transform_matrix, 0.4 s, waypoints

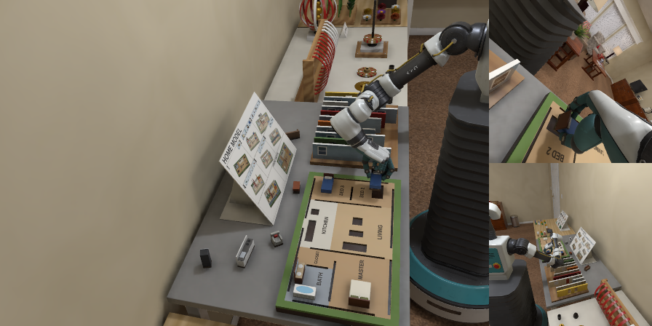R 413 -305 88, 16 10 -98, -22 97 6, 30, tips 16 22 124, 24 68 126, 7 68 125, -10 43 56, -22 42 51. Base. Camera 1531 -23 1078, -63 -46 -62, -51 85 -12
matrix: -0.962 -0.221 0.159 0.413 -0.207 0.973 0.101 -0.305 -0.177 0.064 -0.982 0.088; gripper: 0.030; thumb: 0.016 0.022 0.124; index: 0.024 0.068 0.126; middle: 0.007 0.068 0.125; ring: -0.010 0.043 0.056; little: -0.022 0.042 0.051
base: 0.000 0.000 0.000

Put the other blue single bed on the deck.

matrix: -0.960 -0.234 0.154 0.412 -0.220 0.970 0.104 -0.294 -0.173 0.066 -0.983 0.070; gripper: 0.016; thumb: 0.017 0.046 0.118; index: 0.022 0.055 0.122; middle: 0.006 0.057 0.121; ring: -0.010 0.041 0.057
